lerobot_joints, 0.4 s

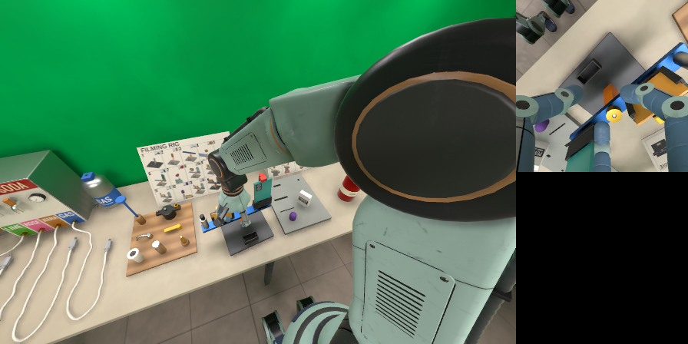R joints -23 9 118 -3 46 4, 353 154 997, -2 1 -100, 94 35 -1, 44, tips 0 -30 147, 26 15 147, -26 15 147. Torso joints 269. Base. Head -19 46. Camera 49 184 1520, 66 -23 -72, -32 -95 0
{"j1.pos": -22.7, "j2.pos": 8.5, "j3.pos": 118.4, "j4.pos": -3.0, "j5.pos": 46.2, "j6.pos": 4.3, "grip.pos": 31, "thumb_x.pos": 0.0, "thumb_y.pos": -30.1, "thumb_z.pos": 146.8, "index_x.pos": 26.0, "index_y.pos": 14.7, "index_z.pos": 147.0, "middle_x.pos": -25.7, "middle_y.pos": 15.0, "middle_z.pos": 146.7, "t1.pos": 269.4, "forward.pos": 0.0, "left.pos": 0.0, "turn_left.pos": 0.0, "pan.pos": -18.9, "tilt.pos": 45.7}

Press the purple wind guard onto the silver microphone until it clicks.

{"j1.pos": -7.5, "j2.pos": 9.0, "j3.pos": 128.6, "j4.pos": -1.2, "j5.pos": 35.1, "j6.pos": -0.6, "grip.pos": 31, "thumb_x.pos": 0.0, "thumb_y.pos": -30.2, "thumb_z.pos": 146.8, "index_x.pos": 26.2, "index_y.pos": 14.7, "index_z.pos": 146.9, "middle_x.pos": -25.7, "middle_y.pos": 14.6, "middle_z.pos": 146.6, "t1.pos": 269.4, "forward.pos": 0.0, "left.pos": 0.0, "turn_left.pos": 0.0, "pan.pos": -18.8, "tilt.pos": 45.7}
